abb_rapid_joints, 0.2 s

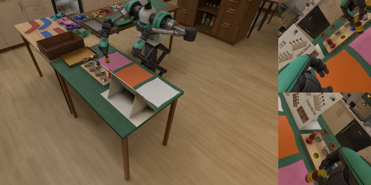R joints 74 17 -58 89 50 -78 22, 568 47 962, -1 0 -100, 80 60 -1, 12, tips 15 30 125, 24 58 125, 6 57 126, -10 43 56, -22 42 51. L joints 50 93 -33 142 69 -71 54, 403 267 992, -1 1 -100, -100 1 1, 30, tips 15 -24 125, 24 -70 125, 6 -69 125, -10 -41 66, -21 -39 59. Torso joints 233. Base. Camera 1244 1250 1792, -48 -54 -69, -76 65 2
T_ROB_R: MoveAbsJ [73.7,16.8,-57.9,88.6,50.4,-78.0,21.9], vmax, fine, tool0;
T_ROB_R: g_MoveTo 11.8;
T_ROB_R: Set_thumb [15.3,30.4,124.5];
T_ROB_R: Set_index [23.6,57.6,125.5];
T_ROB_R: Set_middle [6.4,56.7,125.7];
T_ROB_R: Set_ring [-10.4,43.4,55.6];
T_ROB_R: Set_little [-22.1,42.1,50.7];
T_ROB_L: MoveAbsJ [49.5,93.2,-33.5,142.0,68.6,-70.5,53.9], vmax, fine, tool0;
T_ROB_L: g_MoveTo 30.1;
T_ROB_L: Set_thumb [15.3,-24.2,124.7];
T_ROB_L: Set_index [23.7,-69.8,125.2];
T_ROB_L: Set_middle [5.9,-68.9,125.4];
T_ROB_L: Set_ring [-9.9,-40.6,65.8];
T_ROB_L: Set_little [-21.1,-39.3,59.3];
Set_torso [232.7];
Set_base [0.0,0.0,0.0];

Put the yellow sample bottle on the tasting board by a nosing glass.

T_ROB_R: MoveAbsJ [77.2,8.3,-58.0,73.1,54.0,-72.9,10.7], vmax, fine, tool0;
T_ROB_R: g_MoveTo 0.0;
T_ROB_R: Set_thumb [16.0,44.7,120.3];
T_ROB_R: Set_index [22.1,50.5,123.1];
T_ROB_R: Set_middle [5.7,48.3,122.0];
T_ROB_R: Set_ring [-10.6,43.7,55.4];
T_ROB_R: Set_little [-21.4,41.3,51.4];
T_ROB_L: MoveAbsJ [49.5,93.2,-33.5,142.0,68.6,-70.4,53.9], vmax, fine, tool0;
T_ROB_L: g_MoveTo 30.0;
T_ROB_L: Set_thumb [15.5,-23.7,124.7];
T_ROB_L: Set_ring [-10.0,-40.6,65.9];
T_ROB_L: Set_little [-21.2,-39.5,58.4];
Set_base [0.0,-0.3,0.0];
